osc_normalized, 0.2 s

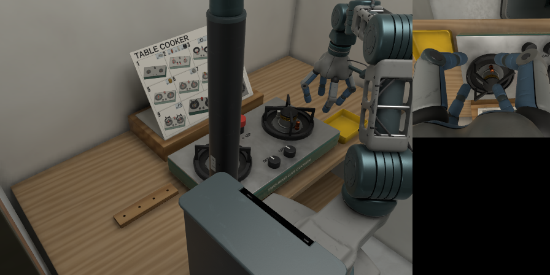R 500 301 210, -4 4 -100, -69 72 6, 74, tips 0 -46 157, 45 0 157, 0 46 157, -45 0 157. Base. Camera -377 -168 832, 49 59 -64, 76 -65 -2

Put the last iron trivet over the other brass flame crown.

[-0.005, -0.140, 0.104, -0.033, -0.052, -0.001, 0.09, 0.000, 0.000, 0.000, 0.000, 0.000, 0.000, 0.000, 0.000, 0.000, 0.000, 0.000, 0.000, 0.000, 0.000, 0.000]
